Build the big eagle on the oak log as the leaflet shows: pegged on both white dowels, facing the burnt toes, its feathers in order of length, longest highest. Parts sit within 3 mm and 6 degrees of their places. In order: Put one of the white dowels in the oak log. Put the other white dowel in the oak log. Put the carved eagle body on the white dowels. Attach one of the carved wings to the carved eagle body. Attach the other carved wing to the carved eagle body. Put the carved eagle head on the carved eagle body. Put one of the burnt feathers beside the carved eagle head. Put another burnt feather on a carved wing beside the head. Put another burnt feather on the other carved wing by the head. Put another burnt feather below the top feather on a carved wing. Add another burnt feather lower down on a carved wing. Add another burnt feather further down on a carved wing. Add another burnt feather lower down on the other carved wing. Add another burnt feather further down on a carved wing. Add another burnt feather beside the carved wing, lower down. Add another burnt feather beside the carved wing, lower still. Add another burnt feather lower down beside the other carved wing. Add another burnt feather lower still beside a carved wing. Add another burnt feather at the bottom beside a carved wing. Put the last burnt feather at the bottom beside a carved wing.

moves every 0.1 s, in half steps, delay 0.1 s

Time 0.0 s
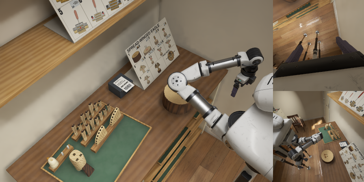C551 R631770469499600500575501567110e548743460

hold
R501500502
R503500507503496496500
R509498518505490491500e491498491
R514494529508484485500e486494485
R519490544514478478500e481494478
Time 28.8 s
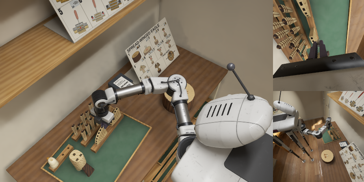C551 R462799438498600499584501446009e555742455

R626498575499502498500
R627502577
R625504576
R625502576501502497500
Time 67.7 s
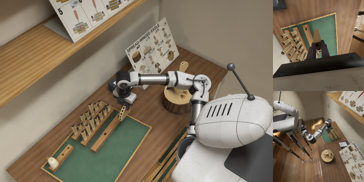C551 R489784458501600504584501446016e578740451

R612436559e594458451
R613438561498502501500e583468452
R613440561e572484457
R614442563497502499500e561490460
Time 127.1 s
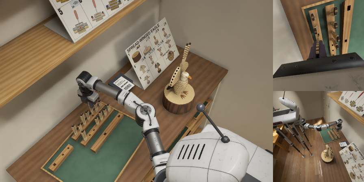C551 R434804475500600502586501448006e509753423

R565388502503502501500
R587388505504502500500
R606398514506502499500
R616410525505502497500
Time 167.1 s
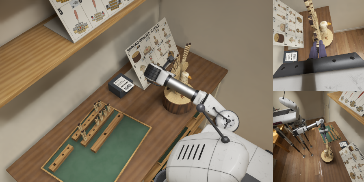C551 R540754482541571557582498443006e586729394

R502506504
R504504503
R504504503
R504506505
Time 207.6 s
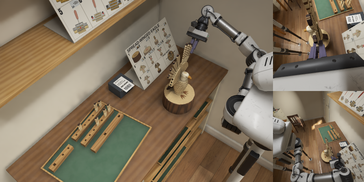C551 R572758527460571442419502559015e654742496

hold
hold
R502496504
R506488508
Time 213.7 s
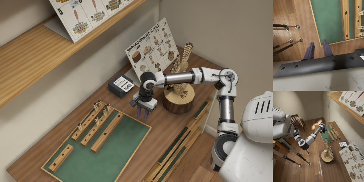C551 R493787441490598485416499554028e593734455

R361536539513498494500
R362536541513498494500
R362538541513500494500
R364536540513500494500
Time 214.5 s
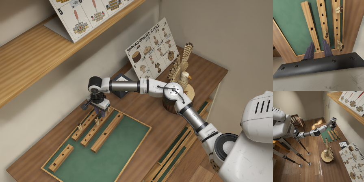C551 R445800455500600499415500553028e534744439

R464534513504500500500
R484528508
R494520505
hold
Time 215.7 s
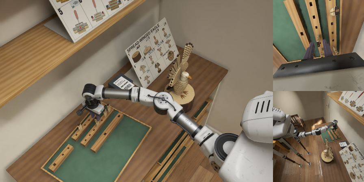C551 R441818458500600501414499552028e529753437

R501532502
R500514500
R500504500
hold
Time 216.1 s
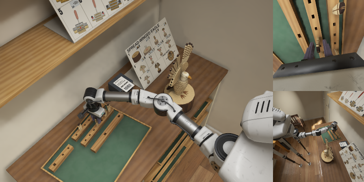C551 R441821458500600501414499552028e529755437

hold
R500500500502500499472
hold
R500500500500500500500
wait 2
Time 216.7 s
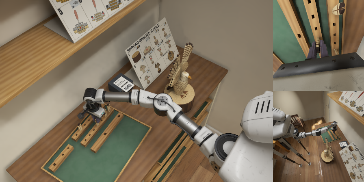C551 R441821458500600502414499552007e529755437

hold
R500494500
R500484500
R501466497
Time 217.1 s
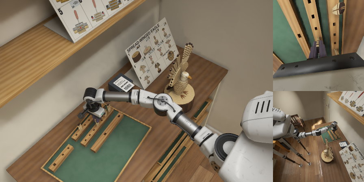C551 R441820458500600502414499552006e529755437

R503450496
R515432489495500503500
R531414476490500507500
R550400465485502510500
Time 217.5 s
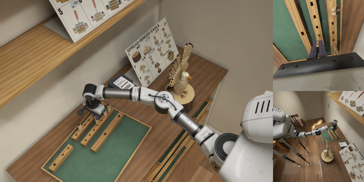C551 R443809456498600500415499552006e534747440

R564390454480502514500
R573386448476502516500
R574382447474502515500e599460537
R574382445474500515500e593470529
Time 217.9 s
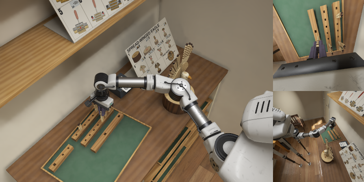C551 R456786447488598486416497554006e555736449

R574384445476500514500e590474521
R575384444476502514500
R575382444474502515500
R574384445474500515500
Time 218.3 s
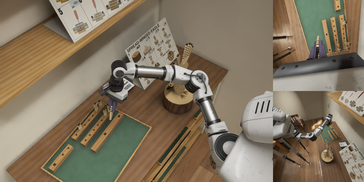C551 R473759434475592468417497556006e574731453

R571388449476500514500
R564400454477500513500
R554416461480500509500
R541434469484500508500
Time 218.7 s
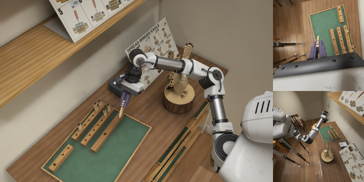C551 R485740425467584456418498557006e587728453

R529450477487500506500
R521466483491500504500
R515478489495500503500
R508486494
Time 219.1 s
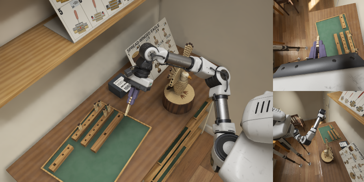C551 R491730421464579450418499557006e591727453

hold
hold
hold
B500498500
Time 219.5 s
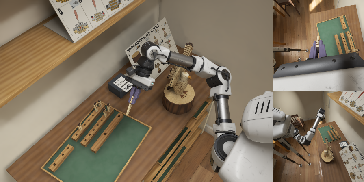C551 R491729420464579450418499557006e591727452

B501494500
B503487500
B505481500
B506474500
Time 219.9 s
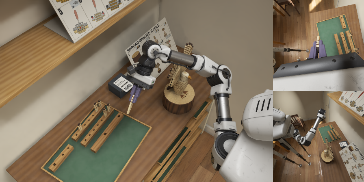C551 R493729424464579450418499557006e593727457

B507469500
B508465500
B509462500
B510459500
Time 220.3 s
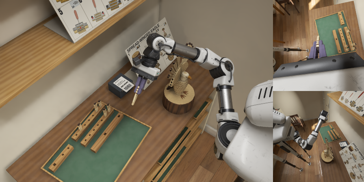C551 R499729438464579450418499557006e599727470

B510457500
B510457500
B510459500
B510461500
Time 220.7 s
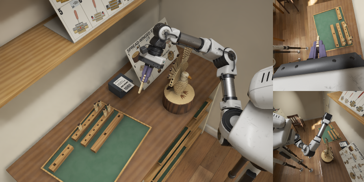C551 R507729455464578450418499557006e607727486

B509464500
B507468500
B506473499
B505479499
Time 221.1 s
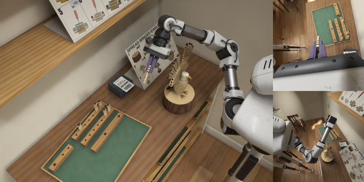C551 R513729468464578450418499557006e613727499

B503486500
B502492500
hold
hold
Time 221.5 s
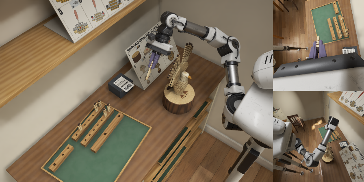C551 R514729471464579450418499557006e615727503

hold
R511502515498500501500
R524504533
R540508556495500504500
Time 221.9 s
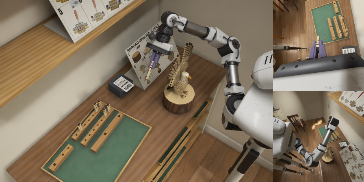C551 R517730474463578449418499557006e617728504

R554512572494500505500
R568516592492500506500
R578518607492502506500
R581522614489502505500
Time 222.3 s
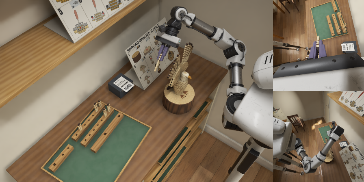C551 R530733493460573445419498558006e628737505

R584526615489500505500
R585530613490500507500
R586534610492500506500e536524496
R585540608492500506500e531508494
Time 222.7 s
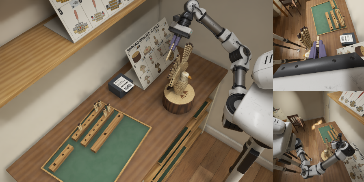C551 R550740519456566440419499558006e637745505

R585546604490500507500e527496492
R585550595489500505500e523494489
R585552581491500504500e518496491
R577548559493500503500e515500495
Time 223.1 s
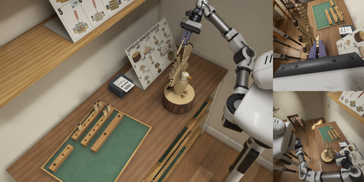C551 R568750537453560435419500559006e641745504

R562544537494500501500e518500491
R540538514496500500500e519500493
R519534498e522506494
R502524490498500501500
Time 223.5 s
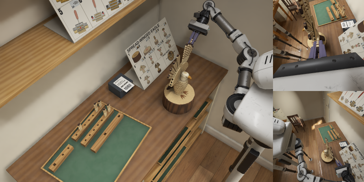C551 R575757540452558434419501559006e646746502

R495514489
R495506494
hold
R499500498
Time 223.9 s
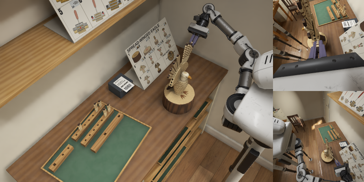C551 R574759539452557433419501559006e647747502

hold
hold
R507506486499500498500
R511510472501500497500
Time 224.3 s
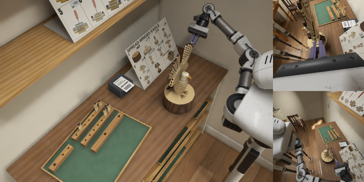C551 R575760537453557433419502559006e648747502

R512512470
R509508476
R505506487
R500502496499500498500
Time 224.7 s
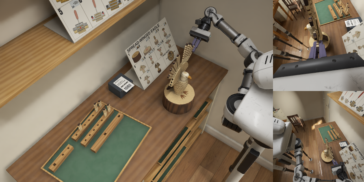C551 R576762532453558433419501559006e654748499

R500500500
hold
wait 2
R499500498
R498502496
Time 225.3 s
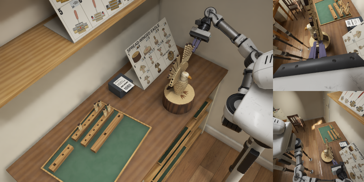C551 R576762532453558433419502559006e654748499

R498504496
R498504496
R496504497
R496504497
